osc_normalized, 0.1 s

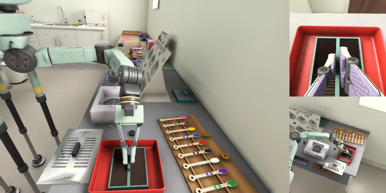R 776 -327 53, 12 -67 -74, -98 -18 0, 7. Base. Camera 830 -598 415, -6 86 -50, 99 10 5

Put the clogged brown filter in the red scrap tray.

[0.000, 0.000, 0.000, 0.011, 0.005, 0.001, 0.50, 0.000, 0.000, 0.000]
